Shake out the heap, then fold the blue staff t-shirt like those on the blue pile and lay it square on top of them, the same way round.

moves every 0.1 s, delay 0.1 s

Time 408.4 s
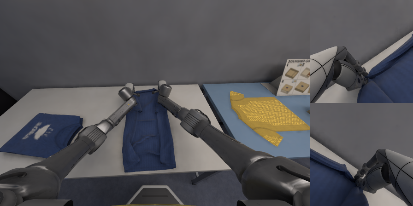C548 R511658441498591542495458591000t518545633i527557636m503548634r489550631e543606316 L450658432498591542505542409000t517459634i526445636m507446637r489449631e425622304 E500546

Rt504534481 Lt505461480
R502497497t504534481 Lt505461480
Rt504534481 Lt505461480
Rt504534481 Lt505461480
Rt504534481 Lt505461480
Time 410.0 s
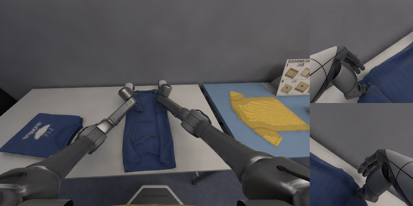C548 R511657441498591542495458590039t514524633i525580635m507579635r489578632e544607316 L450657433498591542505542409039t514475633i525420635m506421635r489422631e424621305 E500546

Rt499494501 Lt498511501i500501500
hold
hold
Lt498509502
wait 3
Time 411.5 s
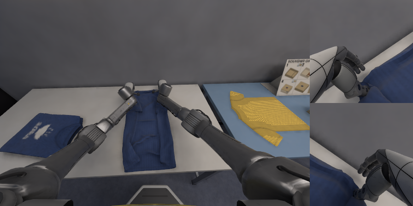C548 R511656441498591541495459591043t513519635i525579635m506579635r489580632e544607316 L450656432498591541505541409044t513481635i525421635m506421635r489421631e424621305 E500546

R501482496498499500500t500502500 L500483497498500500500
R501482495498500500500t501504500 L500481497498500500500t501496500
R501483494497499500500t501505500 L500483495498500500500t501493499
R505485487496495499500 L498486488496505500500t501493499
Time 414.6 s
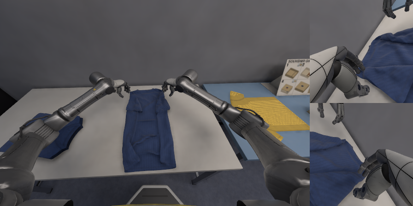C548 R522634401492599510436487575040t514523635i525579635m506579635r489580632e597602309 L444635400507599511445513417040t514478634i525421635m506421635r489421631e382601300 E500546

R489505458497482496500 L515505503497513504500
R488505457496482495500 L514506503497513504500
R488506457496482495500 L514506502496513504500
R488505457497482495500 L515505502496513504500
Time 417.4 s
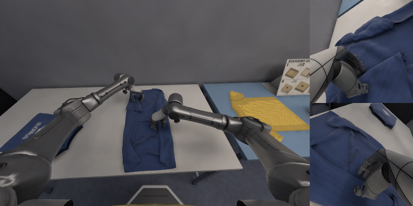C548 R505658342514599500401514498031t515528635i525575635m506575635r489574632e600606304 L463658404487599495408486464032t515474634i525426635m506426635r489425631e411594320 E500546

Rt501505500i500496500m500495500r500494500 Li500505500m500505500r500505500
Rt501505500i500496500m500495500r500494500 Lt501496500i500505500m500505500r500505500
Rt501505500i500496500m500495500r500494500 Lt501496500i500505500m500505500r500505500
Rt501505500i500495500m500495500r500494500 Li500505500m500505500r500505500
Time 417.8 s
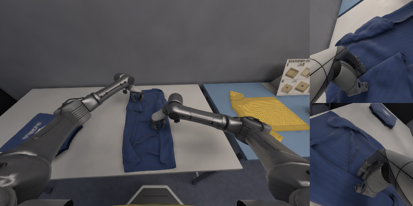C548 R505658342514599500401514498019t516534635i525570635m506569635r489567632e600606304 L463658404487599495408486464022t515470634i525431635m506432635r489431631e411594320 E500546

Rt501505500i500495500m500495500r500494500 Lt501496500i500505500m500505500r500505500
Rt501505500i500495500m500495500r500494500 Lt501496500i500505500m500505500r500505500
Rt501505500i500495500m500495500r500494499 Lt501496500i500505500m500505500r500505500
Rt501505500i500495500m500495500r500494499 Lt501496500i500506500m500506500r500505500
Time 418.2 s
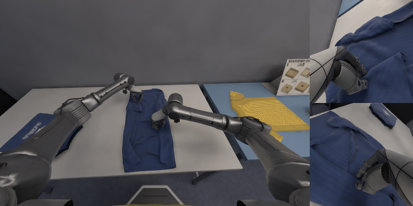C548 R505658342514599500401514498006t517541635i525564635m506562636r489559632e600606304 L463658404487599495408486464010t516464634i525438636m506439636r489438631e411594320 E500546

Rt501505500i500495500m500495500r500494500 Lt501496501i500506500m500506500r500505500
Rt501505500i500495500m500495500 Lt501496500i500506499m500506499r500505500
Rt501505500i500495500m500494500r500497500 Lt501495500i500506499m500506500r500505500
Ri500494500m500494500 Lt501493500i500505499r500505500
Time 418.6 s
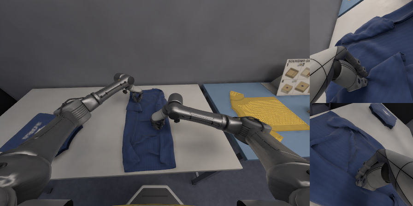C548 R505658342514599500401514498000t518546635i525559636m506556636r489552632e600606304 L463658404487599495408486464000t517461635i525445636m506445636r489444631e411594320 E500546

Ri500493499
Rt501509497i499494498m500497498 Lt501494499i499502500
Rt503526490i496487494m499493495 Lt502480493i497510496m500507496
Rt505540481i494480490m499489493 Lt504466485i494518492m499511494
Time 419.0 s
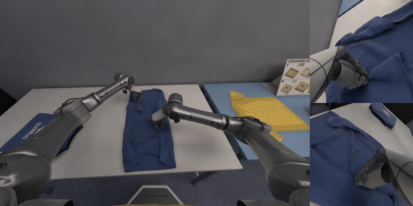C548 R505658342514599500401514498000t518546636i525554636m506552636r489552631e600606304 L463658404487599495408486464000t517460636i526446636m506446637r489448631e411594320 E500546

Rt506544477i494478488m499488493 Lt506456477i493523488m498514492
Rt506542478m500491495 Lt506457477
R501500499t505536480i492475488m500496498 Lt506457477
Rt504534480 Lt506458478m496514492
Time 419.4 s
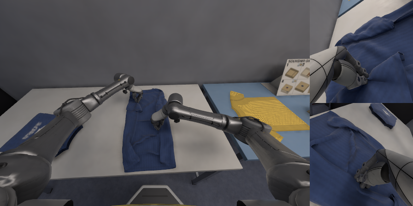C548 R505658342514599500401514498000t519555633i528559637m505542630r489552631e600606304 L463658404487599495408486464000t517458635i526448635m509447637r489448631e411594320 E500546

Rt504533481 Lt506458478
Rt504533481 Lt506458478
Rt504533481 Lt506459477
R500500499t504533481 Lt506459478
Rt504532481 Lt506459478
Rt504532481 L500500499t505460478
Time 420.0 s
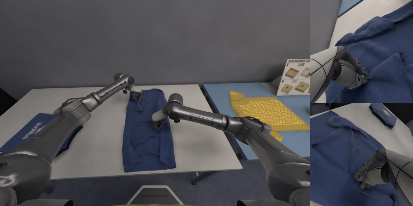C548 R505658342514599500401514498000t520556633i529559637m505541629r489551631e600606304 L463658404487599495408486464000t517456635i526446636m506447637r489448631e411594320 E500546

Rt504532481 Lt505460478
Rt504532481 Lt505460478
Rt504532481 Lt505460478
R500500499t504532481 Lt505460478
Rt504532481 Lt505460478
Rt504532481 Lt505461479
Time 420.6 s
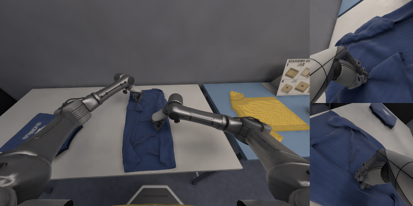C548 R505658342514599500401514498000t520556633i529559637m505541629r489551631e600606304 L463658404487599495408486464000t517456635i526446636m506447637r489448631e411594321 E500546

Rt504532481 Lt505461479
Rt504532481 Lt505461479
R500500498t504532481 L500499498t505461479
Rt504532481 Lt505461479
Rt504532481 Lt505461479
Rt504532481 Lt505461479
Rt504532481 Lt505461479
Rt504532481 Lt505461479
Rt504532481 Lt505461479
Rt504532481 Lt505461479
Rt504532481 Lt505461479
Rt504532481 Lt505461479
R500500500t504532481 Lt505461479
Rt504532481 Lt505461479
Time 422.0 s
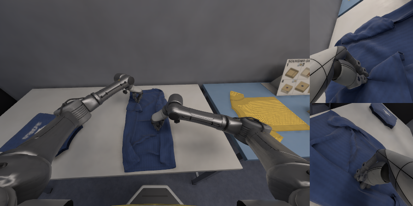C548 R505658342514599500401514498000t520556633i529559637m505541629r489551631e600606304 L463658404487599495408486464000t517456635i526446636m506447637r489448631e411594320 E500546

Rt504532481 Lt505461479
Rt504532481 Lt505461479
Rt504532481 Lt505461479
R499498499t504532481 Lt505461479
R498495499t504532481 L502493499t505461479
R497492498t504532481 L503488499t505461479
R497490498t504532481 L504484499t505461479
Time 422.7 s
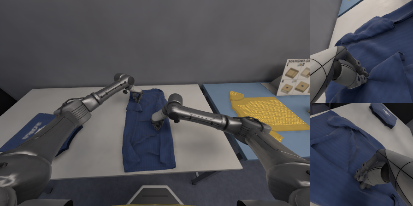C548 R505658342514599500401514498000t520556633i529559637m505541629r489551631e600606304 L463658404487599495408486464000t517456635i526446636m506447636r489448631e411594321 E500546

R497490499t504532481 L506485499t505461479
R495493499t504532481 L509489500t505461479
R493496499t504532481 L512495500t505461479
R493498499t498492502i496495498m501514506r500504500 L513497500t505461479
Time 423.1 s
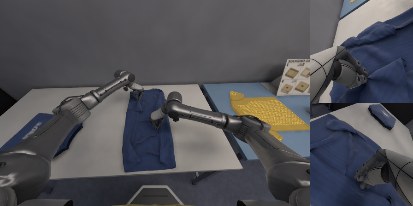C548 R503655342514599500401514498000t520556633i529559637m505541629r489551631e599605306 L466652404487599495408486464000t517456635i526446636m506447637r489448631e411592322 E500546

R493499498t498490502 L512497500t505461479
R494501498 L512500500t505461479
R494504498 L511507499t505461479
R494506498t500501499i498494498m500504502 L510510500t505461479
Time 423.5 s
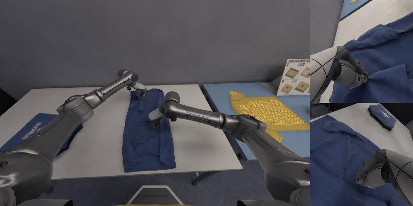C548 R501654341514599500401514498000t518550634i526559637m506550633r489555631e596605306 L471652405487599495408486464000t518455635i526445636m506447636r489448631e414592322 E500546

R495506499t501503498i499493498 L509510500t505461479
R497503499t500500499i499495498 L506506499t505462479
Rt500498500i499496499m500505503 Lt505462479
Rt500499500 Lt505462479
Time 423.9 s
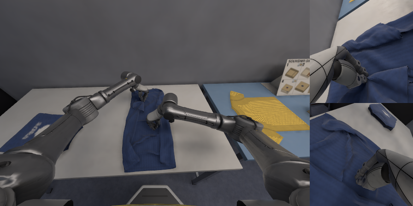C548 R498657341514599500401514498000t518550633i526558637m506550633r489555631e594607307 L475656405487599495408486464000t518455634i526445636m506447636r489448631e419593323 E500546

Ri499496499m500505503 Lt505462479
Rm500505502 Lt505462479
Lt505462479
Lt505462479
Rt500500499 L500499499t505462479
Lt505462479
Lt505462479
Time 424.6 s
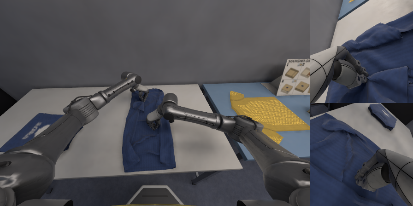C548 R498657341514599500401514498000t518548633i526558636m506551633r489555631e594607307 L475656405487599495408486464000t518455634i526445636m506447637r489448631e419594323 E500546

Lt505462479
Lt505462479
Lt505462479
Rm500499500 Lt505462479
Lt505462479
Lt505462479
Lt505462479
Ri500498499 Lt505462479
Lt505462479
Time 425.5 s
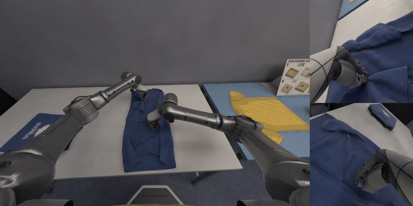C548 R498657341514599500401514498000t518546633i526556636m506553635r489555631e594607307 L475656405487599495408486464000t518454634i526445636m506447637r489448631e419594323 E500546

Lt505462479
Lt505462479
Lt505462479
Lt505462479
Lt505462479
Lt505463479
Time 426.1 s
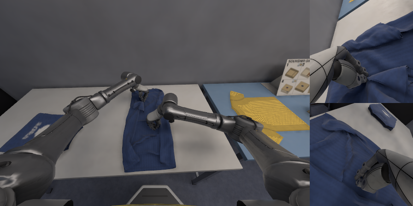C548 R498657341514599500401514498000t518546633i526556636m506553635r489555631e594607307 L475656405487599495408486464000t518453634i527445636m506447636r489448631e419594323 E500546

Lt504465480
Lt504468481
Lt504468481m500503498
Lt504470482
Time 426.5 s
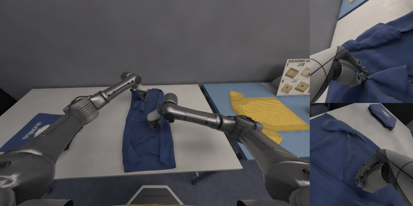C548 R498657341514599500401514498000t518546633i526556636m506553635r489555631e594607307 L475656405487599495408486464000t519448632i528441637m505458631r489448631e419594323 E500546

Lt503471483
R500500499 Lt503473483
Lt503473484
Lt503474484
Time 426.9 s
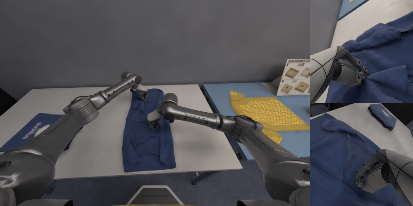C548 R498657341514599500401514498000t518546633i526556636m506553635r489555631e594607307 L475656405487599495408486464000t520444631i529441637m505459630r489448631e419594323 E500546

Lt503474484
R502497498500500501500t500497500i500503500m500504500r500504501 Lt503474484
R505496497500500502500t498486501i500514501m501512501r500509500 Lt503474484
R507496496500500503500t496477501i501521501m501526503r500522501 Lt503474484
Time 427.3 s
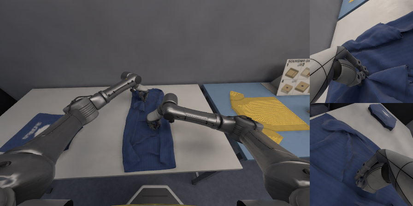C548 R499657341514599500401514498000t518546633i526557636m506554635r489556631e595607306 L475656405487599495408486464000t520444631i529441637m505459629r489448631e419594323 E500546

R508496496t496478500i500521500m500517500r500517500 Lt503474484
R508496497500500502500t498487500i499512499m500513499r500510499 Lt503474484
R507496496500500503500r500506499 Lt503474484
R508497495 Lt503474484
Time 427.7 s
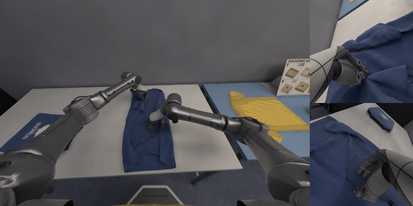C548 R501655340510599500401510498038t514523634i526579636m506575636r489575632e599607304 L475656405487599495408486464000t520444631i529441637m505459629r489448631e419594323 E500546

R510499494500500502500 Lt503474484
R511500494500500503500 Lt503474484
R511501494t500501500i499499500 Lt503474484
R507503496500500501500 Lt503474484
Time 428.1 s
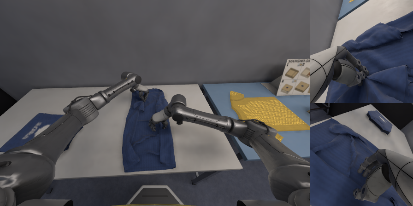C548 R505655338506600500400506498041t514522634i526580636m506579635r489579631e604607300 L475656405487599495408486464000t520444631i529441637m505459629r489448631e419594323 E500546

R502506498 Lt503474484
R500508499 Lt503474484
R500508499 Lt503474484
R500505499 Lt503474484
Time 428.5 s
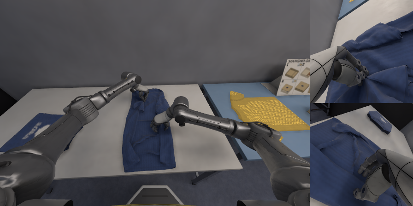C548 R507657337505600500400505498040t514522634i525579636m506579635r489579631e606608298 L475656405487599495408486464000t520444631i529441637m505459629r489448631e419594323 E500546

R500502499 Lt503474484
Lt503474484
Lt503474484
Ri500498500m500499500r500499500 Lt503474484
Rt501504500i500495500m500496500r500496500 Lt503474484
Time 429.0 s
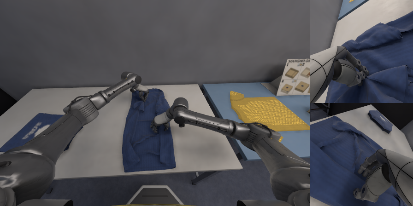C548 R507659337505600500400505498040t514522634i525579636m506579635r489579631e606608298 L475656405487599495408486464000t520444631i529441637m505459629r489448631e419594323 E500546

Ri500495500m500495500r500495500 Lt503474484
Rt501504500i500494500m500495500r500495500 Lt503474484
Rt501504500i500494500m500495500r500495500 Lt503474484
Ri500494500m500495500r500495500 Lt503474484
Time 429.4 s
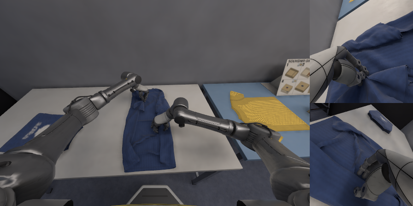C548 R507659337505600500400505498030t515526634i525572636m506573635r489574631e606608298 L475656405487599495408486464000t520444631i529441637m505459629r489448631e419594323 E500546

Rt501503500i500494500m500495500r500495500 Lt503474484
Rt501503500i500494500m500495500r500495500 Lt503474484
Rt501504500i500494500m500495500r500495500 Lt503474484
Ri500494500m500495500r500495500 Lt503474484
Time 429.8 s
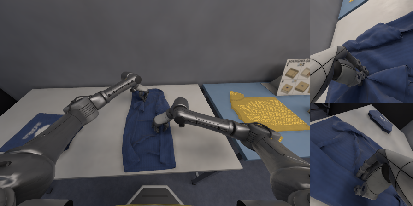C548 R507659337505600500400505498021t515529634i525566636m506568635r489569631e606608298 L475656405487599495408486464000t520444631i529441637m505459629r489448631e419594323 E500546

Rt501504501i500494500m500495500r500495500 Lt503474484
Rt501504501i500494500m500495500r500495500 Lt503474484
Rt501504500i500493499m500495500r500495500 Lt503474484
Rt501507500i500493499m500495500r500495500 Lt503474484
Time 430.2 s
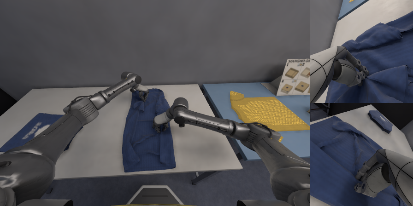C548 R507659337505600500400505498009t516534635i525558636m506561636r489562631e606608298 L475656405487599495408486464000t520444631i529441637m505459629r489448631e419594323 E500546

Rt501507500i500494499m500495500r500495500 Lt503474484
Rm500494500r500495500 Lt503474484
Rt501508499m500494499r500495500 Lt503474484
Rt501506498m500498499r500495500 Lt503474484
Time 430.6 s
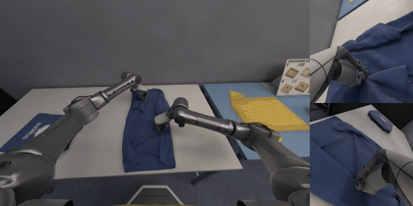C548 R507659337505600500400505498001t516538636i525554636m506556636r489556631e606608298 L475656405487599495408486464000t520444631i529441637m505459629r489448631e419594323 E500546

Rt502516495i498492497m500496497 Lt503474484
Rt503524491i496487494m500493496 Lt503474484
Rt503528489i495485493m499492496 Lt503474484
Rt503528489 Lt503474484
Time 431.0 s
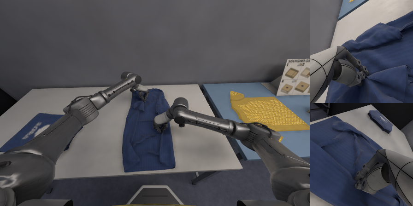C548 R507659337505600500400505498000t517539635i525553635m507556636r489552632e606608298 L475656405487599495408486464000t520444631i529441637m505459629r489448631e419594323 E500546

Rt503527489 Lt503474484
Rt503526490i502482493m500494497 Lt503474484
Rt503526490 Lt503474484
R500500499t503525490 Lt503474484
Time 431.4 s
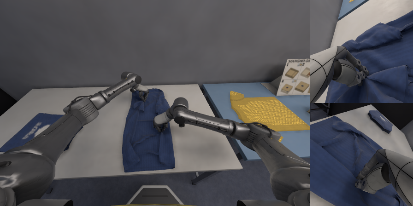C548 R507659337505600500400505498000t517542635i524555636m506553635r489551631e606608298 L475656405487599495408486464000t520444631i529441637m505459629r489448631e419594323 E500546

Rt503525490i494486494 Lt503474484
Rt503525490 Lt503474484
Rt503525490 Lt503474484
Rt503525490i499484493 Lt503474484
